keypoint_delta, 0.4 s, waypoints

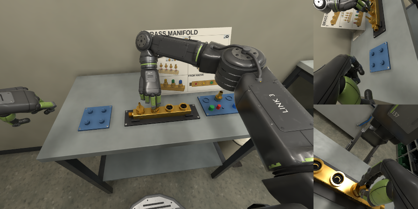R -6 382 360, 1 100 1, 9 1 -100, 4, tips 14 37 124, 23 55 125, 6 57 125, -10 41 61, -21 40 55. L -367 325 244, -23 93 29, -80 0 -61, 22, tips 17 -21 106, 17 -73 107, 6 -43 74, -10 -40 66, -21 -39 60. Base. Head -7 47. Camera 1346, 0 74 68, 100 0 0

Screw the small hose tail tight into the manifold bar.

R499501499517500490485500509t503514495i499494498m500494497r500501496l500501497 L500500500497499497504500502t500500500i500500500m500500499r500500500l500500500 B500500500 E500500
